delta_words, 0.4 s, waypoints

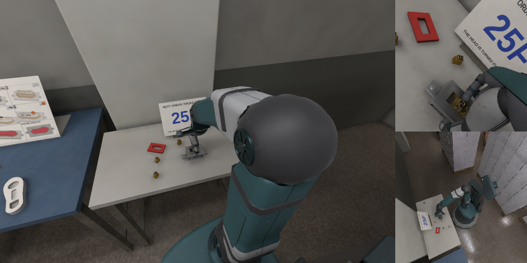R -8 551 453, 12 94 -31, -29 33 90, 20, tips 23 24 123, 17 74 109, 6 44 75. Base. Head -27 44. Camera 1423, 0 69 72, 100 0 0

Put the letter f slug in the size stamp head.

R up 5 away 2 open 1t494494495i500495499m500500501 B500500500
